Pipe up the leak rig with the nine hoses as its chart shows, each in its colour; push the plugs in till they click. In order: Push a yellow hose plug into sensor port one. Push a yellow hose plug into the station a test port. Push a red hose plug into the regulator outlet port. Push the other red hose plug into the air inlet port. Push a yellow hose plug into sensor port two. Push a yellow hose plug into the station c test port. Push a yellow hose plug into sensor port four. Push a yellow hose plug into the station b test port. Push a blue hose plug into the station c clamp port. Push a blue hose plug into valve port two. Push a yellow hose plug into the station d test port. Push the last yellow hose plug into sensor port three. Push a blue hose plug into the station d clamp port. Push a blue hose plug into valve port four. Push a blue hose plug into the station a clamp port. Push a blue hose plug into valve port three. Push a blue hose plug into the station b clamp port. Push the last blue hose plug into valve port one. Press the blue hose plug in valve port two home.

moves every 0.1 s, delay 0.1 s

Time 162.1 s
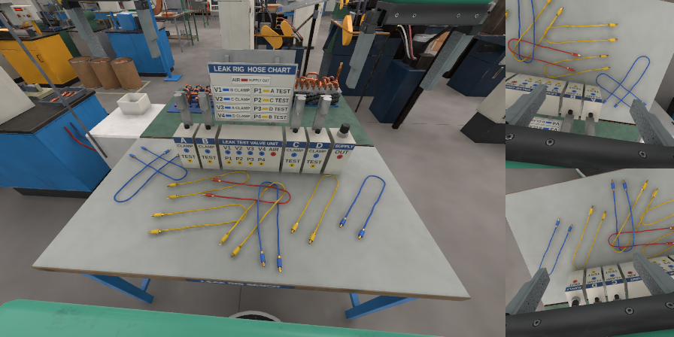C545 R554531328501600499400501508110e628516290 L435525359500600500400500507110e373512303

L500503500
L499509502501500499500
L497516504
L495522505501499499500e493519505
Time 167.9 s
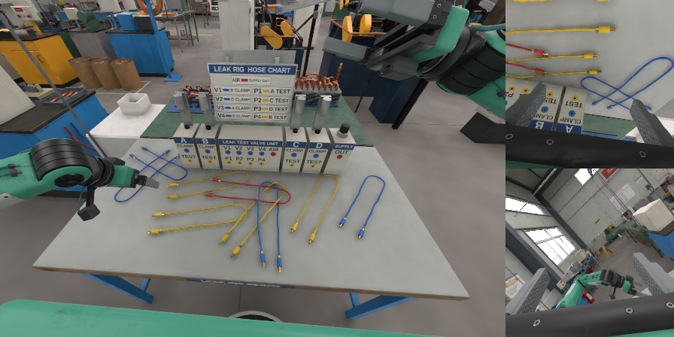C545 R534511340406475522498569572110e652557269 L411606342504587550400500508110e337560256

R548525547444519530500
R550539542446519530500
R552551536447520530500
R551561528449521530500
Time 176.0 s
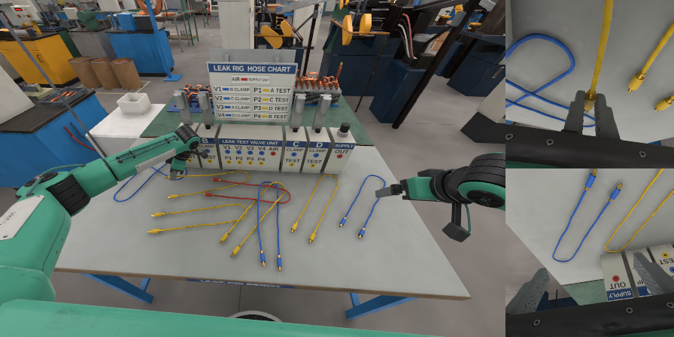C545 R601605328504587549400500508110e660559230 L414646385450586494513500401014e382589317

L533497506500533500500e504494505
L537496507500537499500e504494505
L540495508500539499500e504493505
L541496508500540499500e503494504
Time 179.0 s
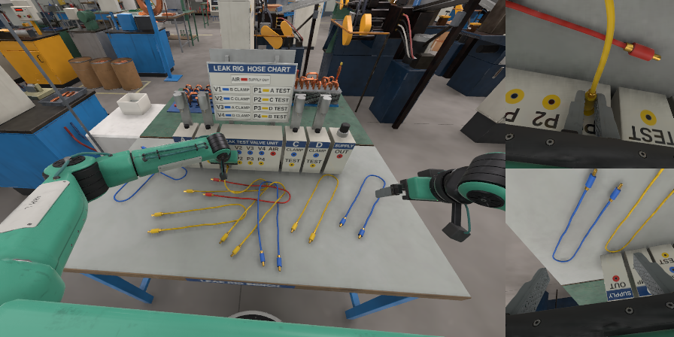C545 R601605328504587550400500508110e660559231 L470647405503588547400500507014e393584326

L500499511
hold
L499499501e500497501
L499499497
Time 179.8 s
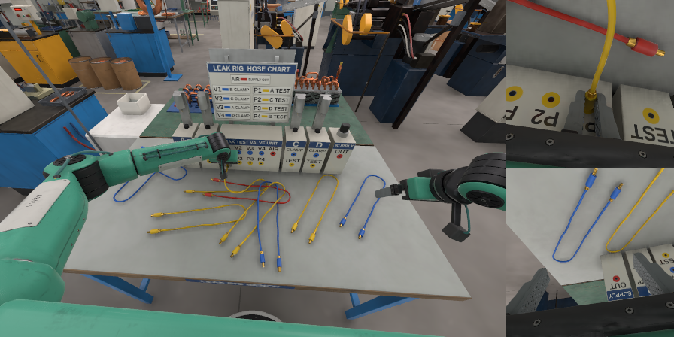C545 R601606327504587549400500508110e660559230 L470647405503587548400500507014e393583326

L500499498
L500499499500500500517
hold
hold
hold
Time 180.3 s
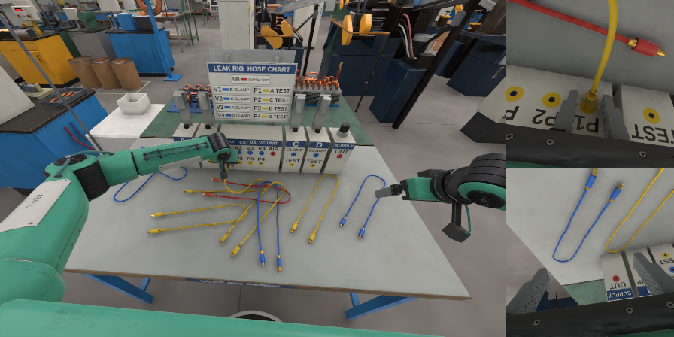C545 R601606327504587550400500508110e660559230 L470647405503587548400500507031e393583326

L499498499
L498493496
L497487492500498500504
L493482486500492500500
L488481481500485500500
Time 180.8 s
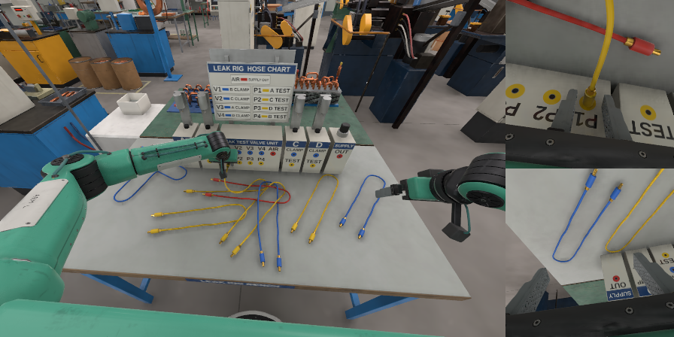C545 R601606327504587549400500508110e660559230 L470644403502588548400500504035e391581325

L480484477500474500500
L474490474500465500500e498500499
L469498473500457501500e502504500
L466503472500451501500e506508501
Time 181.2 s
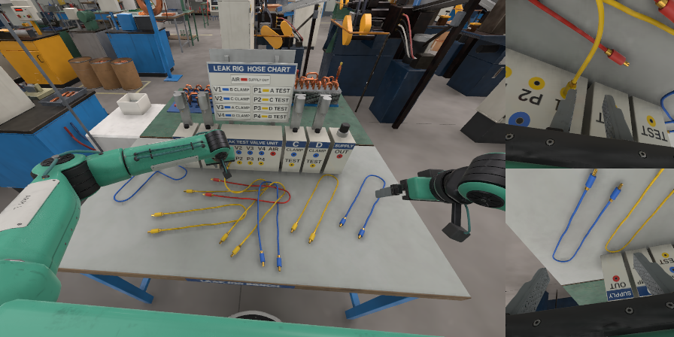C545 R601606328504587549400500508110e660559230 L461638394484587546406501465035e389581324

L466506471500449501500
L467507471500449501500
L468509471500452501500e503516496
L470511474499457501500e499504498
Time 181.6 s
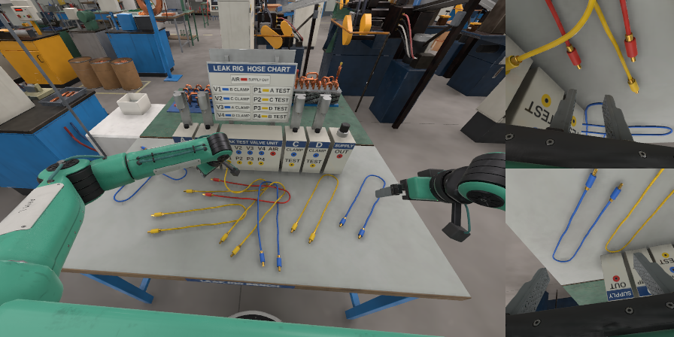C545 R601605328504587549400500508110e660559230 L448641382457587524453501412035e390587323

L474512479499466501500e497501498
L479512486500476501500e497504497
L486512491500487501500
L491508496
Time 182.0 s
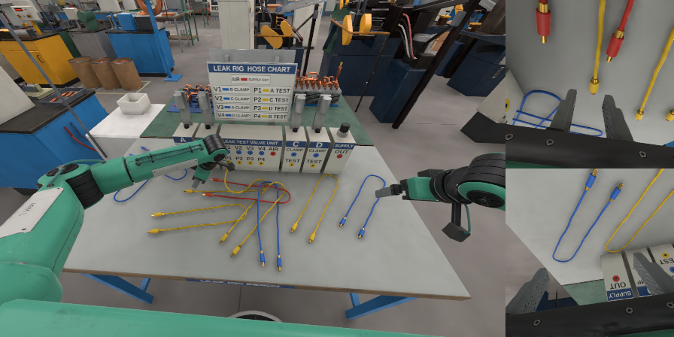C545 R601605328504587549400500508110e660559230 L438646375450587503495500400035e388588322

L496504499
hold
L499500499
hold
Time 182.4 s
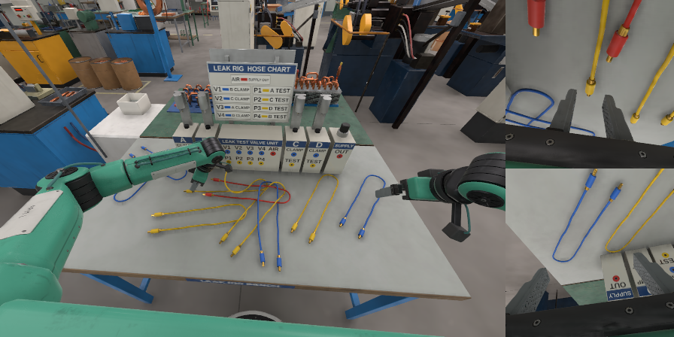C545 R601605328504587549400500508110e660559230 L437648374450587502496500400035e388589321

L499500499
L497503499500498500500
L494508499500497500500
L490514499
L488517499500498500500
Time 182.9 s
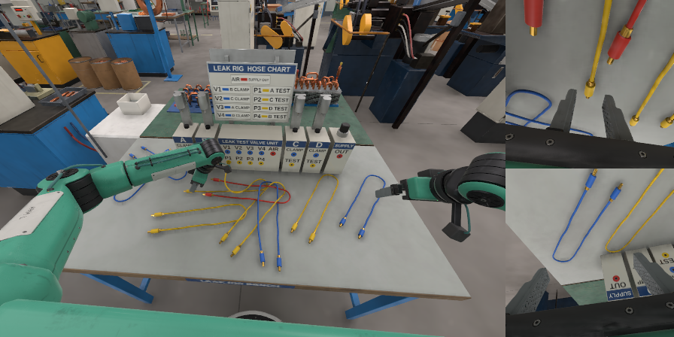C545 R601605328504587549400500508110e660559230 L434651374450586500499500400035e387590320

L489516499
L492513499
L495509499
L497505499
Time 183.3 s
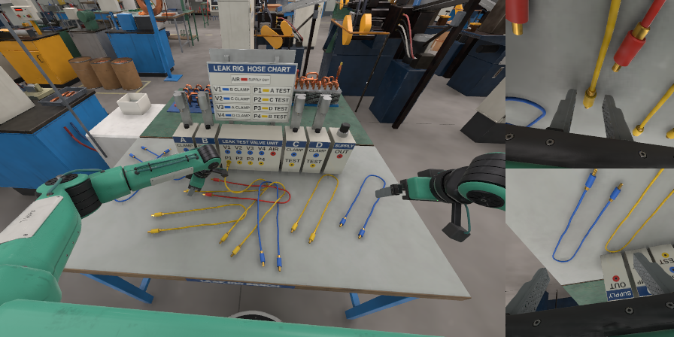C545 R601605328504587549400500508110e660559230 L431657374450586500500500400035e386593319

hold
L498500499
L498500499500500500465
hold
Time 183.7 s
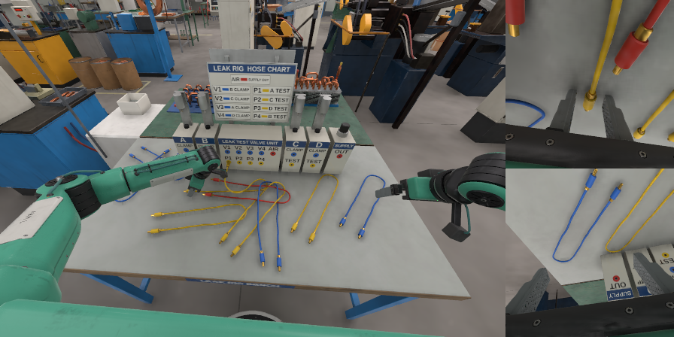C545 R601606328504587550400500508110e660559230 L431658375450586500500500400032e386593319

hold
L499500499
L499499499
L499495499
L499488499
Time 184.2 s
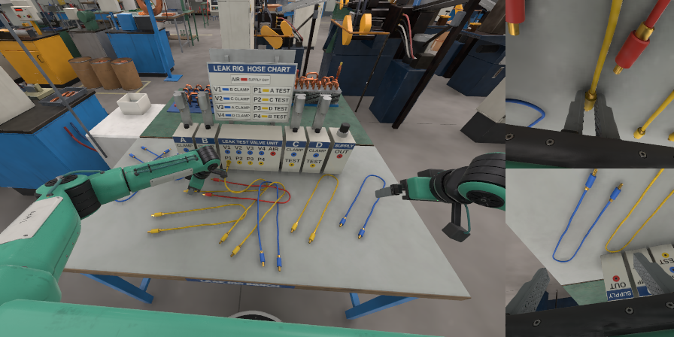C545 R601605328504587549400500508110e660559230 L431656374450586500500500400014e386593318

L499480499
L499476499e497488503
L499478499
L499483500
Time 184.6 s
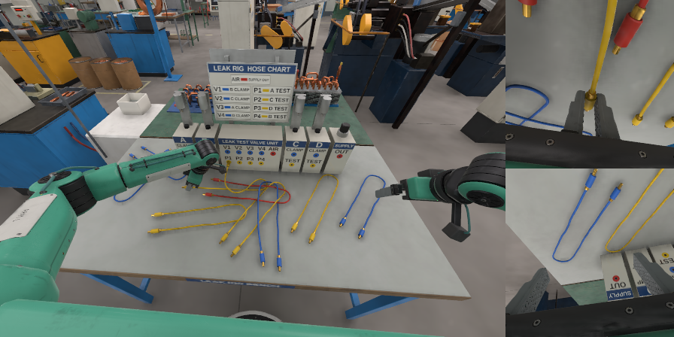C545 R601606328504587550400500508110e660559230 L431649374450586500500500400014e384589319

L500491500
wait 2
L499499499
L499499499500501500500
L498498501500505499500
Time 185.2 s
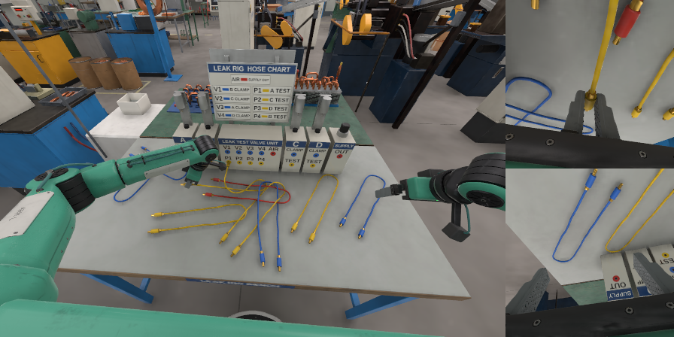C545 R601606328504587549400500508110e660559230 L431647375450586500500500400014e384588319

L497497504500510499500
L494495509500518500500
L493494513501525500500
L492494516501533499500e483485493
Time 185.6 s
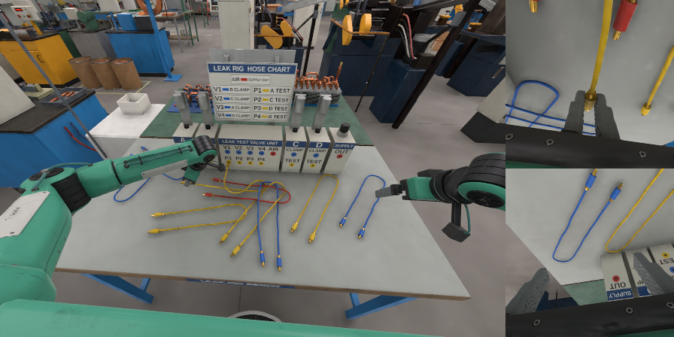C545 R601606328504587549400500508110e660559230 L429645377451587509481499402014e381585318

L492495518500538499500e479484490
L491495519500540500500e477485487
L492496519501540499500e477489484
L493496519501540499500e476487482
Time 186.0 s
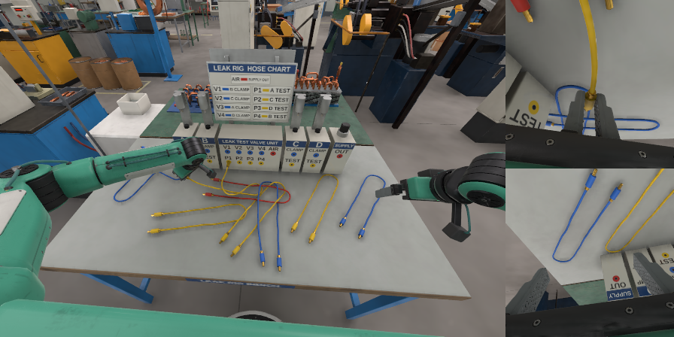C545 R601605328504587550400500508110e660559230 L426643385463587533433500426014e371579313

L494497518500540499500
L495497517500540499500
L495497516501538499500
L495500516501532500500
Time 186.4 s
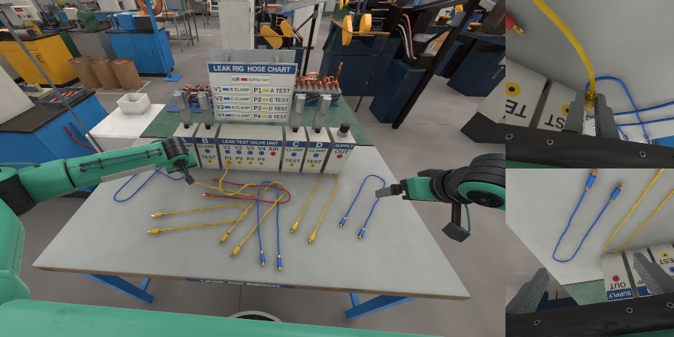C545 R601605328504587549400500508110e660559230 L424642393487587548404500474014e363575305

L496505515500525500500
L499509513500516500500
L499509511500509499500
L500507509e506500507
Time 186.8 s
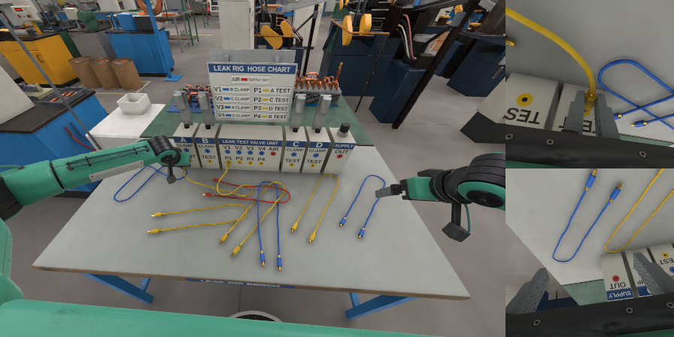C545 R601605328504587549400500508110e660559230 L424645399503587550400500505014e362575305

L500504507500501500500
L501501504
L500500502
hold
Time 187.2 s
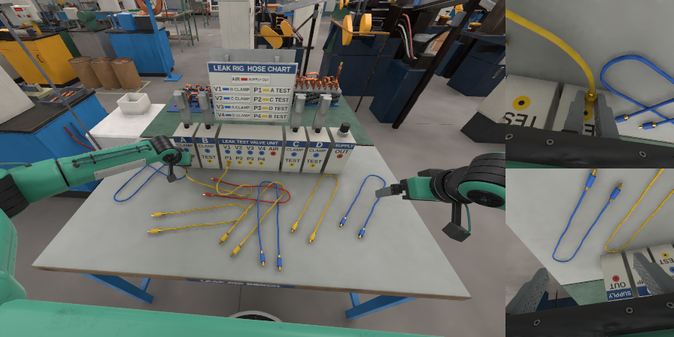C545 R601605328504587549400500508110e660559230 L424647402504587549400500507014e363575306

hold
hold
L500499502500501500500
L501498505500502500500
L501498506
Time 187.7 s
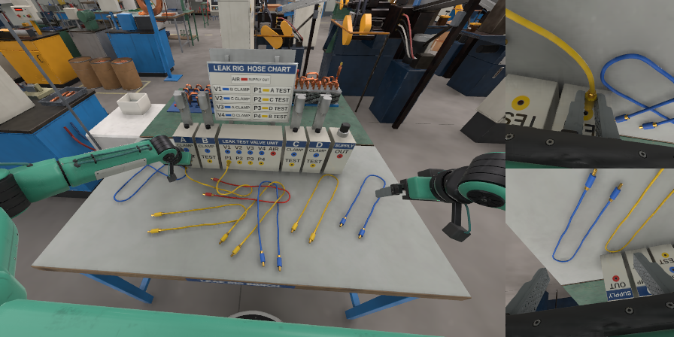C545 R601605328504587550400500508110e660559230 L424647403504587549400500508014e364575307

L501499505
L500499507
L500499509
L501499512
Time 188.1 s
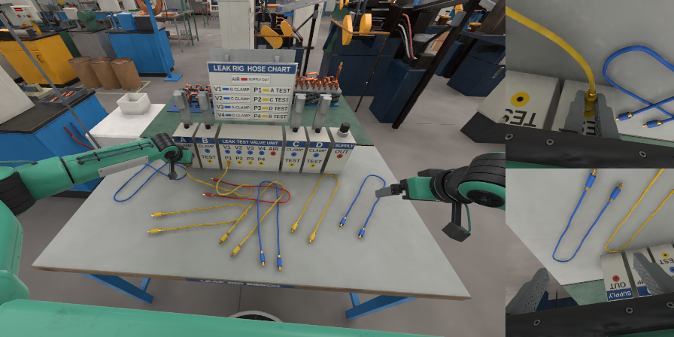C545 R601605328504587550400500508110e660559230 L424647407504587549400500509014e366575309

L501499512
L501499511
L500499506
L500499502
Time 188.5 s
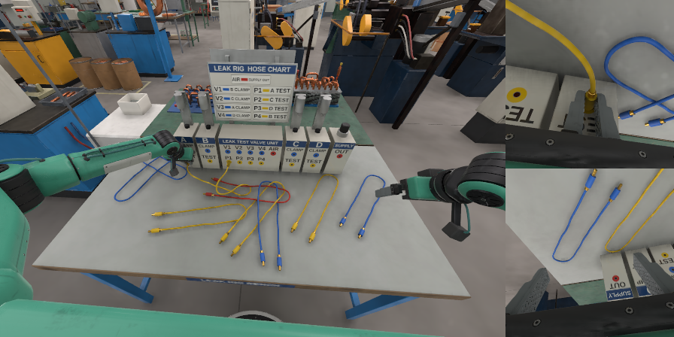C545 R601605328504587550400500508110e660559231 L424647409504588548400500508014e368576311

L499499497
L500498496
hold
hold
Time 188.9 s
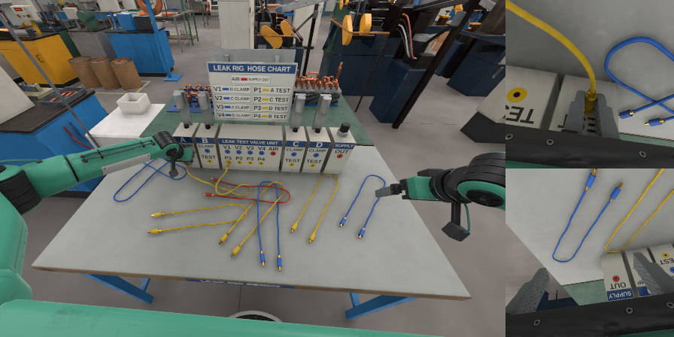C545 R601605328504587549400500508110e660559230 L424647408504587549400500508014e367576309

L501498498
L500499499500500500517
hold
L500499499
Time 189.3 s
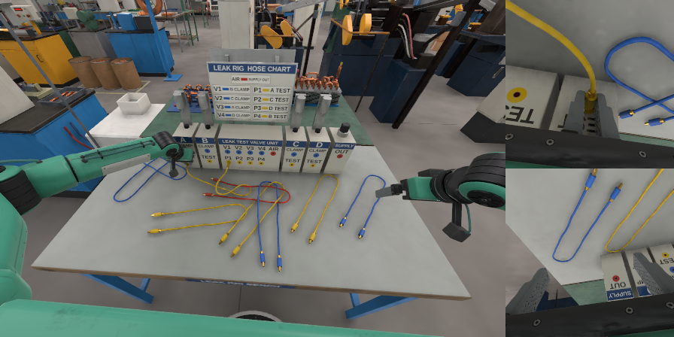C545 R601605327504587550400500508110e660559230 L424647408504587549400500508031e367576309

hold
R498500500500500500460 L500498499
R493501502500498500460 L499493496
R486502505500496500460 L498487492501499500504
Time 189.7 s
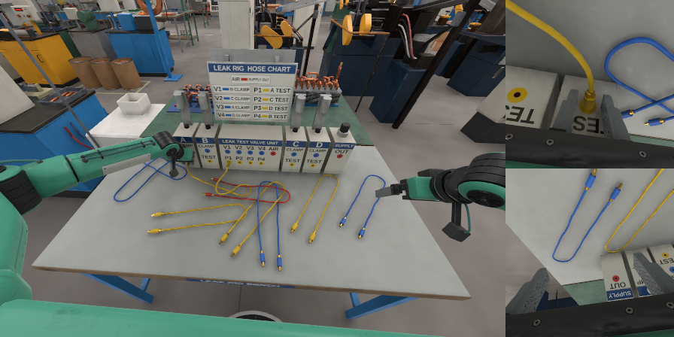C545 R600605328504587549400500508100e660559231 L424646408504587549400500508031e366575309

R474505510501493500460 L494482486501495500500
R462508515501490500464 L488480482500488500500
R451511520500487500500 L480481478500478500500e490491491
R445513523500485500500 L473485476500469500500e491491492
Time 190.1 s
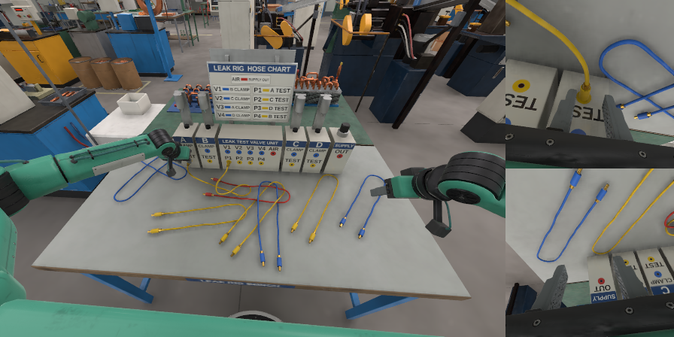C545 R588608333498586550400500496039e658567247 L421639402498587550400500496035e362572305

R442513524500485500500 L467491475500461500500
R442513523500485500500e476525558 L463497474499456500500
R442513524500485500500 L462499474499454500500
R442513523501484500500 L462500473500453500500
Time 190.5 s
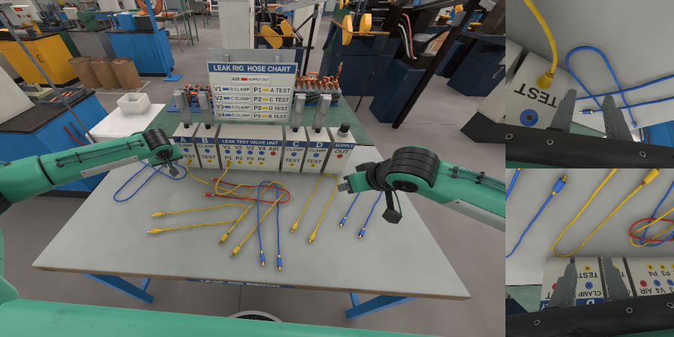C545 R562615345486587548404500472034e649578271 L405636391469587539423501437035e359572302

R442513523501484500500 L463500472500453501500
R443513523501485500500 L465499472499454501500e502502502
R443513523500485500500 L469499474499458500500
R443513522500484500500e460512540 L474499478499464500500
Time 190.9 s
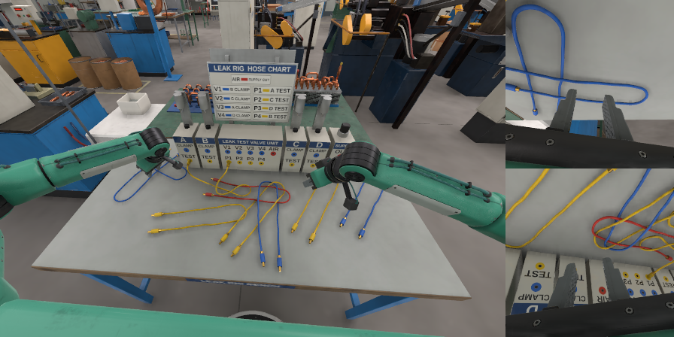C545 R541620354477587545411501454034e634587290 L393636381453587516469501405035e359573302

R443513522500484501500e459510537 L481500482499474501500
R444513523501485501500e457509534 L489499489500483501500
R444513523501485500500 L495499494500491500500
R444512523501485500500 L499498497
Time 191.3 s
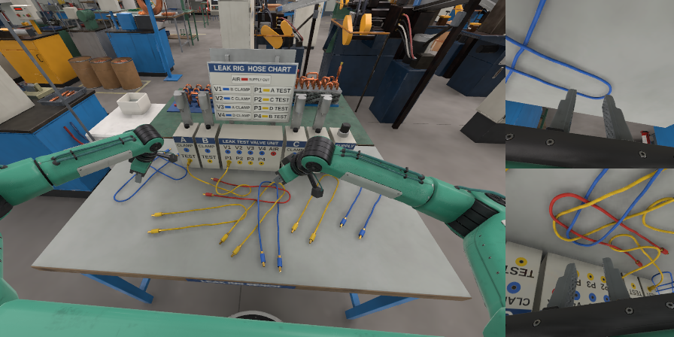C545 R517627364468587538424500435034e616590305 L385637375450587499503501400035e359574301

R444513522500485501500
R445513522500485501500
R445513522501485501500
R445513522501485500500e446500520
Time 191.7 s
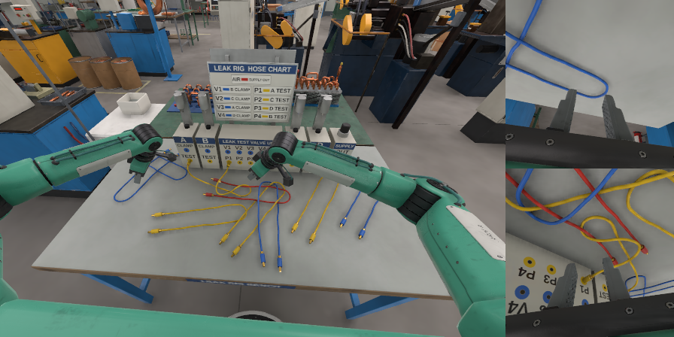C545 R493632373460587530440500420034e595593315 L385637375451587498504500400035e359574301

R448514521501486500500e446499517
R453514520500487501500e448501512
R463516516500491501500e455504507
R473515512501494501500
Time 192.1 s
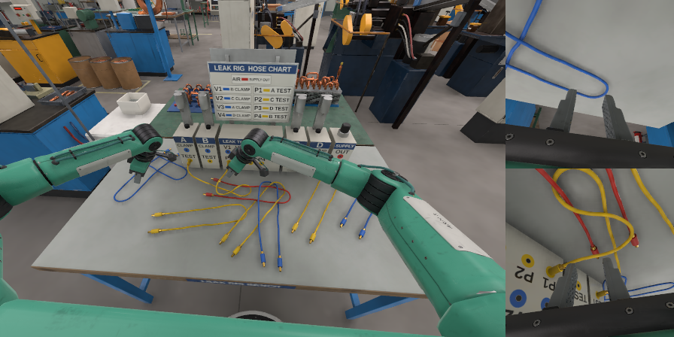C545 R472639382455587521457500410034e574593321 L386636375451587498504500400035e359574301

R485512507501497500500
R494509503
R499504501
hold
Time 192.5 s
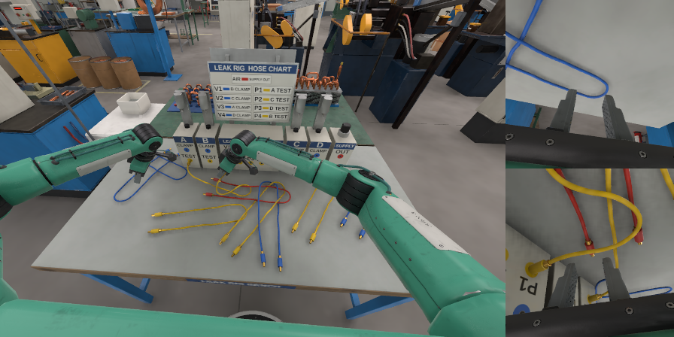C545 R465644385454587520461500408034e568594321 L386636375450587498504500400035e359574301

hold
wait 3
R502499499 L502498499
hold
hold
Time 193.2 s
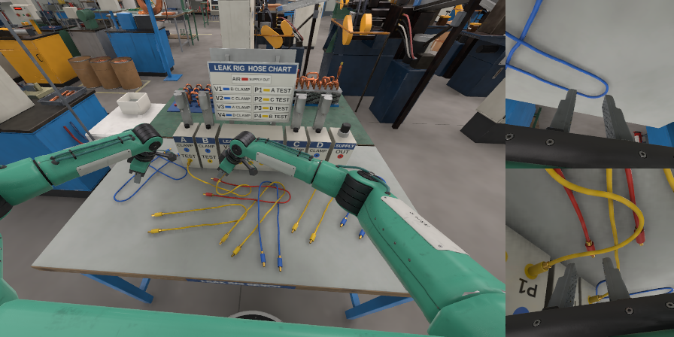C545 R466644385454587520461500408034e568594321 L386636375451587498504500400035e360574301

R501498499 L501499499
hold
R500499499
R496503500500499500500
R491507502500498500500
R486512504500498500500
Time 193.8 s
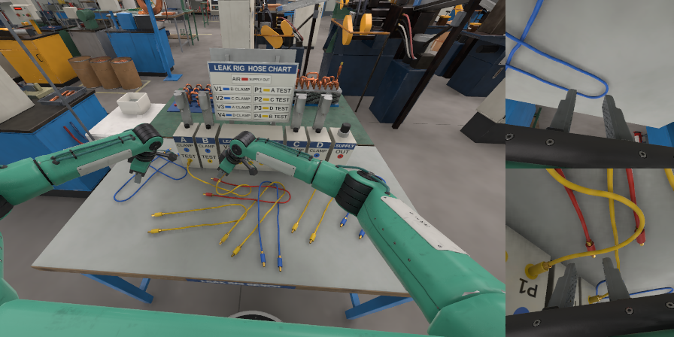C545 R464645386454587520461500408034e566595321 L386636375450587498504500400035e359574301

R482516505500497500500
R482519505
R485519504
R489518503
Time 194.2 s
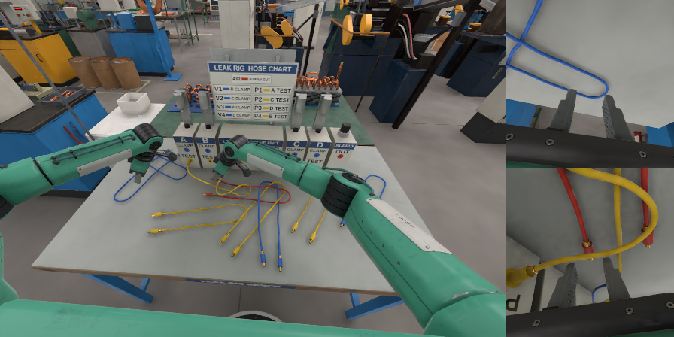C545 R457652388453587518465500407034e555597320 L386636375451587498504500400035e360574301

R492515502
R494511501
R498506500
R502501499
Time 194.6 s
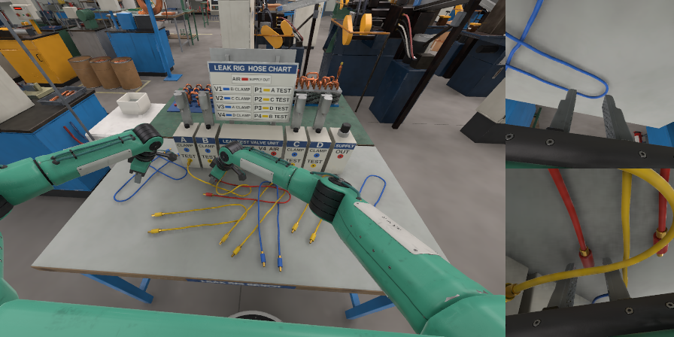C545 R454658389454587518464500407034e550599319 L386636375451587498504500400035e360574301

R505500497
R509500496
R513500495
R513500495
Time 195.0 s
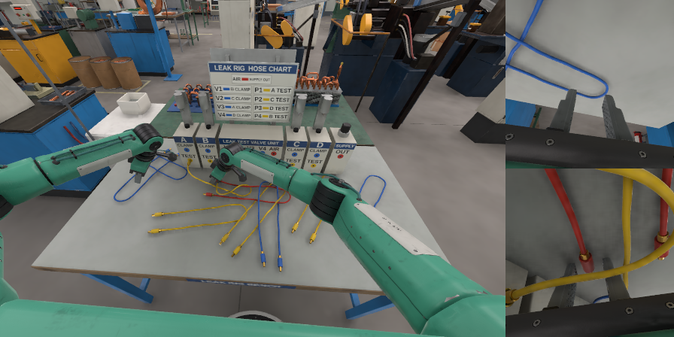C545 R455658389453587518464500407034e554599319 L386636375451587498504500400035e360574301

R510500496e507499501
R506500497
hold
hold
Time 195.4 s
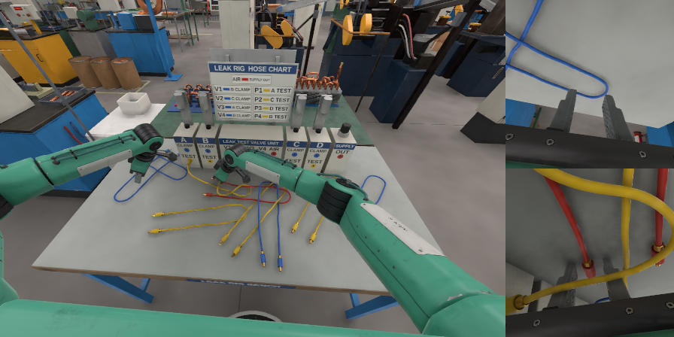C545 R458659388453586518464500407034e557600319 L386637375451587498504500400035e360574301

hold
R503501499499499499490
R504502499499499499490
R504502499500500499490
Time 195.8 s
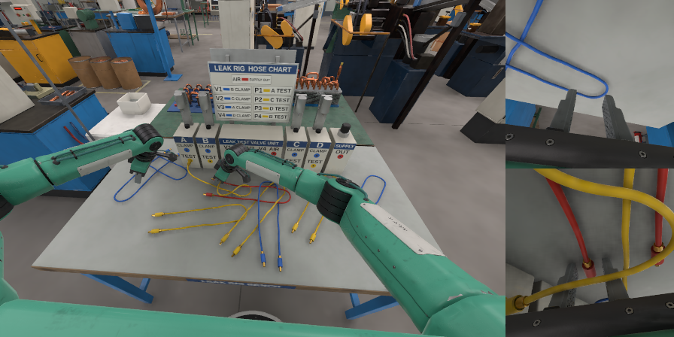C545 R458659388453587517465500406024e556599319 L386637375451587498504500400035e360574301

R503502498500500499490
R503502498500500499490
R503502500500500500492
R502502500500500500493
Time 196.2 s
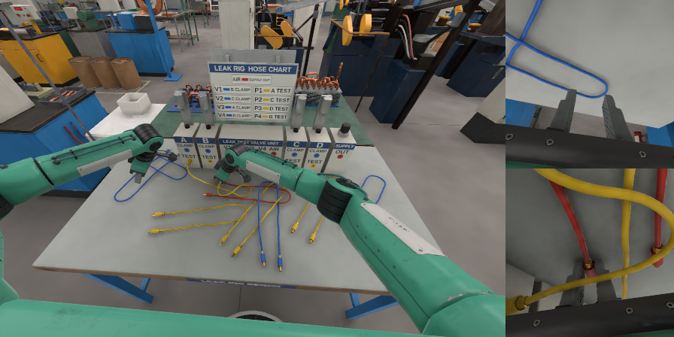C545 R458659388453587517465500406014e557599320 L386637375451587498504500400035e360574301

R502502500500500499493
hold
hold
R500497498500501500500
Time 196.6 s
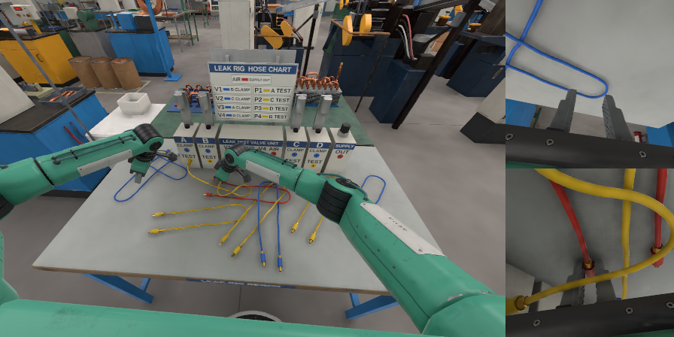C545 R458659388454587517465500406014e556599320 L386637375451587498504500400035e360574301

R498492495501502500500
R495484488
R492480480
R491484474
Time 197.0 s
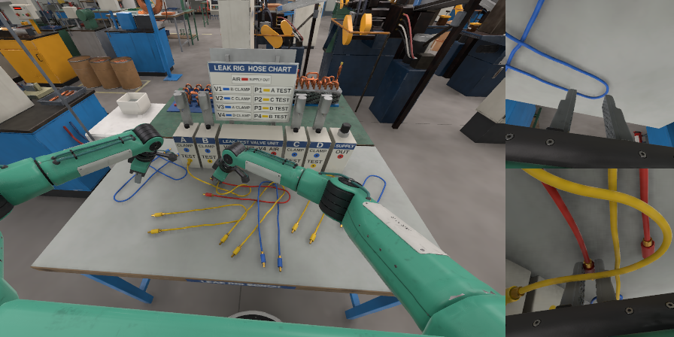C545 R456654383454587519464501407014e559598320 L386636375450587498504500400035e360574301

R491491470
R492495467
R493495467e506502499
R495493467e507500500
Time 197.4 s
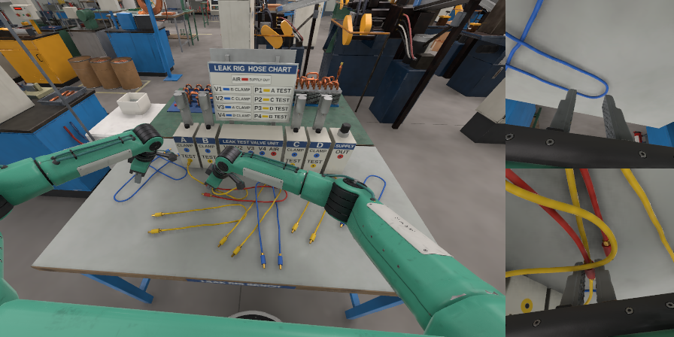C545 R453651371454587519463501407014e562600319 L386637375451587498504500400035e360574301

R498490468
R500487468
R502486469
R502488474
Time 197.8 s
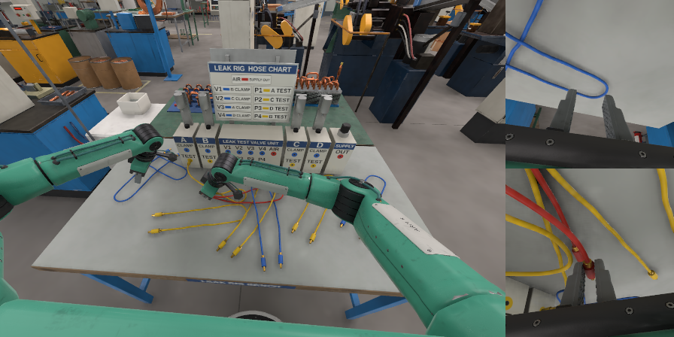C545 R452647358454587519463501407014e567600319 L386637375451587498504500400035e360574301

R501492481
R501495490
hold
hold
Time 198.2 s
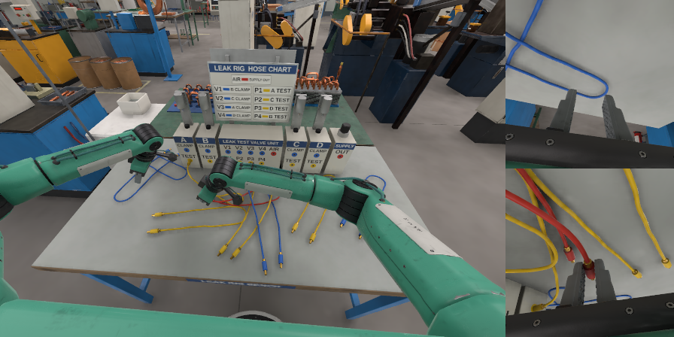C545 R452645353454587518464500407014e568600319 L386637375451587498504500400035e360574301

hold
hold
R507499497500502500500 L508499498
R514500495500505500500 L516500497500501500500
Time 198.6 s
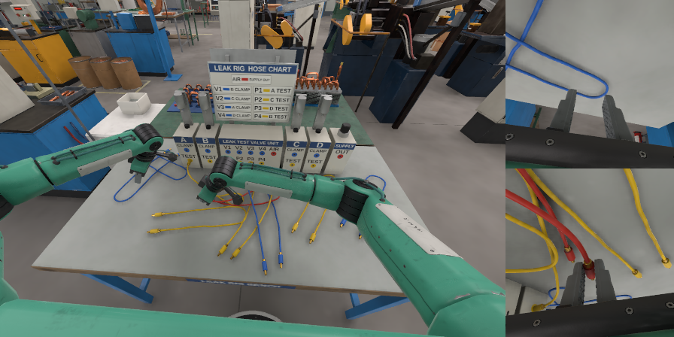C545 R453645353454587519463500407014e569600319 L387637375451587498504500400035e360574301

R525501493500510500500 L529500496500503501500
R535502490500514500500 L539501495500504501500
R544502487500518500500e536508490 L550503495500504500500e520507520
R550503485500521500500e539509487 L556503494500504500500e525508524
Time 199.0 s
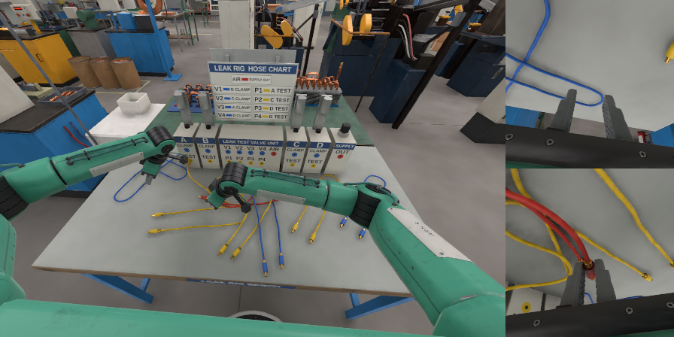C545 R466645349458587527446500416014e581603316 L402638373450587501499500400035e365576307

R553503485499522500500e540510483 L559503494500504500500e529510525
R553504485499521500500e538511481 L560504493500504500500e532512525
R548503486500519499500e533509482 L559504493500505500500e535511525
R541503487500517499500e527507484 L559504493500505500500e537511524
